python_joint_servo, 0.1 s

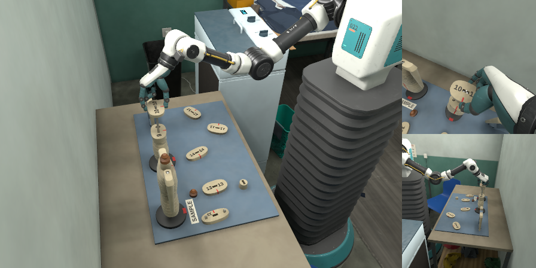R joints 52 5 69 12 -79 21, 692 -237 292, 10 33 -94, 97 -25 1, 35, tips 15 12 125, 15 79 125, 6 45 62, -10 43 56, -22 41 51. Torso joints 457. Base. Camera 994 606 979, -36 -64 -68, -87 50 0
arm.servo_j([0.908, 0.091, 1.196, 0.204, -1.382, 0.358])
arm.gripper.move(0.035)
arm.move_thumb(0.015, 0.012, 0.125)
arm.move_index(0.015, 0.079, 0.125)
arm.move_middle(0.006, 0.045, 0.062)
arm.move_ring(-0.010, 0.043, 0.056)
arm.move_little(-0.022, 0.041, 0.051)
torso.move(0.457)
base.move(0.000, 0.000, 0.000)

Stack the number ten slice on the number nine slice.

arm.servo_j([0.870, 0.091, 1.173, 0.207, -1.323, 0.349])
arm.gripper.move(0.020)
arm.move_thumb(0.015, 0.028, 0.123)
arm.move_index(0.016, 0.064, 0.123)
arm.move_middle(0.006, 0.045, 0.063)
arm.move_ring(-0.011, 0.043, 0.055)
arm.move_little(-0.021, 0.041, 0.051)
